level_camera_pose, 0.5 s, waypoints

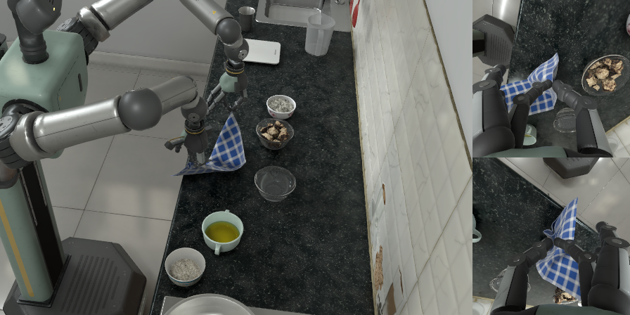R -55 1231 1244, 2 100 8, -54 -6 84, 0, tips 0 -6 145, 23 77 145, 0 11 147, -23 84 143. L 55 1179 1462, -2 100 -1, 98 2 21, 0, tips 0 11 146, 23 -78 145, 0 -5 149, -23 -87 141. Camera 1345, 4 69 72, 100 -6 0
R486808561502600508446494584000t500500500i500500500m500500500r500500500 L514795616498600499598502521000t500500500i500500500m500500500r500500500

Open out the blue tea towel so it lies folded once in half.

R485798555502599515409496542000t500508496i500500499m500486495r500505496 L502793633482598500598518500000t500488495m500519491
